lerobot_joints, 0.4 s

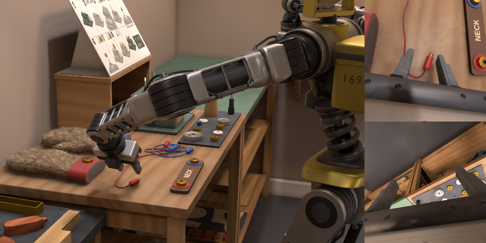R joints -18 91 32 128 -81 101 -140, 301 -355 1042, 0 0 -100, 0 100 0, 110. L joints 68 67 -95 83 -47 50 -88, 455 289 849, 14 -66 -73, -98 -22 0, 44. Torso joints 434. Base. Camera -531 1481 1453, 54 -79 -29, -82 -57 2
{"right_j1.pos": -18.3, "right_j2.pos": 90.5, "right_j3.pos": 32.2, "right_j4.pos": 128.5, "right_j5.pos": -80.9, "right_j6.pos": 100.5, "right_j7.pos": -140.5, "right_grip.pos": 100, "left_j1.pos": 67.7, "left_j2.pos": 66.7, "left_j3.pos": -95.5, "left_j4.pos": 82.8, "left_j5.pos": -46.7, "left_j6.pos": 50.5, "left_j7.pos": -87.8, "left_grip.pos": 40, "t1.pos": 434.3, "forward.pos": 0.0, "left.pos": 0.0, "turn_left.pos": 0.0}

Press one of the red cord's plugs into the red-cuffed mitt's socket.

{"right_j1.pos": -18.4, "right_j2.pos": 90.5, "right_j3.pos": 32.2, "right_j4.pos": 128.4, "right_j5.pos": -80.9, "right_j6.pos": 100.5, "right_j7.pos": -140.5, "right_grip.pos": 100, "left_j1.pos": 66.8, "left_j2.pos": 64.8, "left_j3.pos": -94.6, "left_j4.pos": 79.3, "left_j5.pos": -45.9, "left_j6.pos": 55.9, "left_j7.pos": -94.2, "left_grip.pos": 32, "t1.pos": 434.2, "forward.pos": 0.0, "left.pos": 0.0, "turn_left.pos": 0.0}
